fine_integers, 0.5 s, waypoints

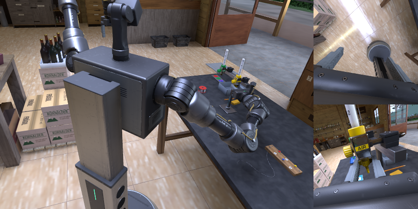R 693 -377 234, 79 61 -1, 61 -79 0, 31. L 475 418 435, 0 0 -100, 0 -100 0, 110. Base. Camera -572 -505 820, 74 39 -54, 50 -86 6
69257,-37700,23435,-18502,-6352,-18313,3089,47460,41828,43513,31415,8,-8,11000,0,0,0

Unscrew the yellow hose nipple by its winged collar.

69214,-37840,23603,-20873,-2635,-20855,128,47508,41879,43474,31415,8,-4,11000,-1,0,-1
